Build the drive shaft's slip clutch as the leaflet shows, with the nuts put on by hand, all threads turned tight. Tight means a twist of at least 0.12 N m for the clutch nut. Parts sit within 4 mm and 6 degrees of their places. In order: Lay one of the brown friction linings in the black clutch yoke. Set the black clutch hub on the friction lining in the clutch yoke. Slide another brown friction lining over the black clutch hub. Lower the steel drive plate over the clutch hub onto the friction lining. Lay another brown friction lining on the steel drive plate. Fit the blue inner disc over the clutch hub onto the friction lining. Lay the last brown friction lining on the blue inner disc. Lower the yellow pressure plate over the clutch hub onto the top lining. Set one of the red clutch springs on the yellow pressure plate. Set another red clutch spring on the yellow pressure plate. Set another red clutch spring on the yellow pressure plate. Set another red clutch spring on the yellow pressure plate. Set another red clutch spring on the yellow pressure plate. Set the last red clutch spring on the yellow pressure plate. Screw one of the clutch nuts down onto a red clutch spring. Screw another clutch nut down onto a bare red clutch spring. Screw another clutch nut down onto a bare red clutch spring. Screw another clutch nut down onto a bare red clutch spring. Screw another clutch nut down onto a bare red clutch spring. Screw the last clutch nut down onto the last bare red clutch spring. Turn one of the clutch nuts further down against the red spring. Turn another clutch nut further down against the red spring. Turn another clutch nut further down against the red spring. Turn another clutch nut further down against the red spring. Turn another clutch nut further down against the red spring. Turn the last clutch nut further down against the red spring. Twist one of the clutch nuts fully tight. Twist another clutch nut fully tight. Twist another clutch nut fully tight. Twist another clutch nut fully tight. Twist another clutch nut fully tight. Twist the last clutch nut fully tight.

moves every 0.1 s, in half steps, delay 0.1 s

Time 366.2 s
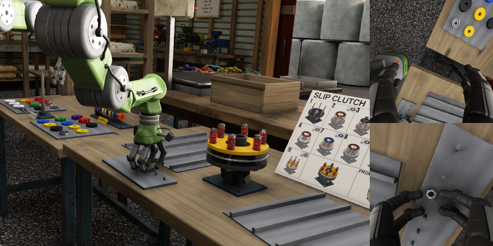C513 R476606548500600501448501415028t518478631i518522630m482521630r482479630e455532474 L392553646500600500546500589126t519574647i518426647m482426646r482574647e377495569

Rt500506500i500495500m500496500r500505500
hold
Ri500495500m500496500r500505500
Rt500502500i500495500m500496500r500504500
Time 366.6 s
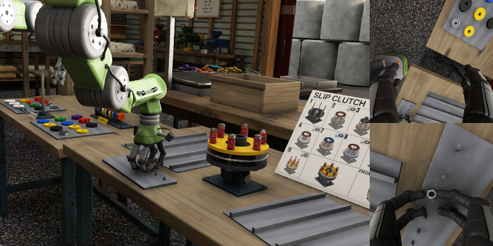C513 R476606548500600501448501415018t518484631i518518630m482518630r482483630e455532474 L392553646500600500546500589126t519574647i518426647m482426646r482574647e377495569

Rt500502500
Rt500502498i500494497m500495497r500505497
Rt500509494i500484491m500485491r500515491
Rt500514490i500477484m500478485r500522484
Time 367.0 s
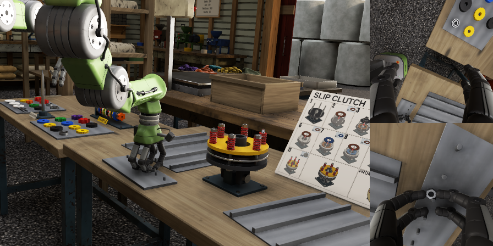C513 R476606548500600501448501415013t518485629i518514629m482511627r482490628e455532474 L392553646500600500546500589126t519574647i518426647m482426646r482574647e377495569

Rt500512493i500481489m500485491r500516490
Rt500512495i500483491m500491497r500510496
Rt500509496i500486494m500494499r500507498
Rt500507498i500489496m500497501r500503500
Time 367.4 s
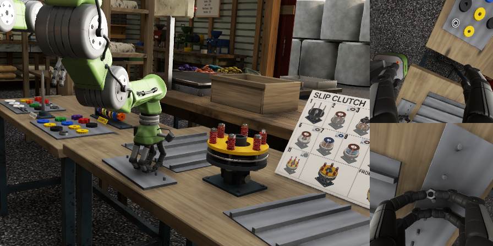C513 R476606548500600501448501415011t518486630i518513629m482506626r482495626e455532474 L392553646500600500546500589126t519574647i518426647m482426646r482574647e377495569

R499496497t501504498i500493497m500501501r500500501
R502474497t501503499i500494498r500499501
R509448496500496500500i500494497m500502501r500499500
R528426491500486500500t500502499i500496498m500503501r500497501
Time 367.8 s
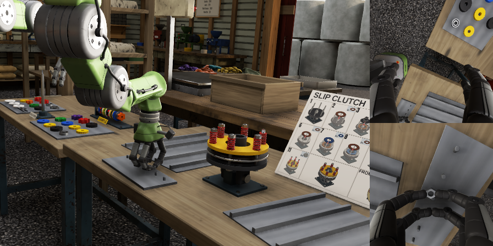C513 R477600548500600501449501414012t519485630i518514630m482508627r482493628e455531473 L392553646500600500546500589126t519574647i518426647m482426646r482574647e377495569

R547418486500476500500
R560416484500468500500m500502501
R565420482499466502500
R568422481497466501500
